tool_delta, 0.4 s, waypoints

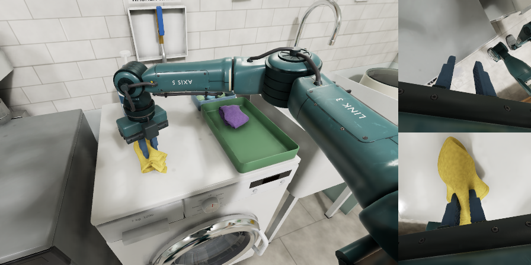R -135 370 373, 1 100 -1, 77 0 64, 16. L -430 285 147, 8 99 15, 88 0 -48, 32. Base. Head -20 39. Camera 1279, 0 63 78, 100 0 0

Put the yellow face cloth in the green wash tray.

R473556440500501490493 L500500500 B500500500
